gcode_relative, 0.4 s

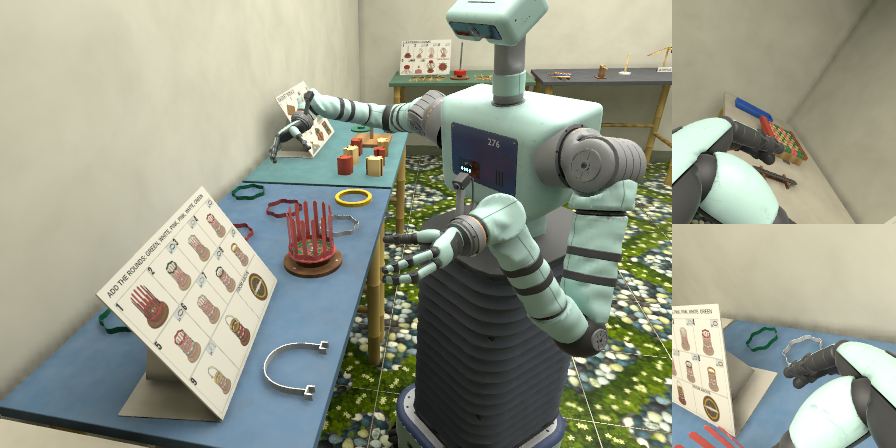R 371 -437 262, 24 85 -46, 90 -38 -23, 81, tips 13 -10 103, 18 89 104, 3 90 105. L 503 199 295, 80 -58 -15, -59 -81 -3, 81, tips 13 10 103, 18 -89 104, 3 -89 105. Base. Camera 841 657 641, -43 -78 -46, -86 50 -5

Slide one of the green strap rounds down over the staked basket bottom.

T1 G91 G1 X-8.2 Y-73.3 Z-38.6 A-15.0 B6.1 C-1.5 S80.6
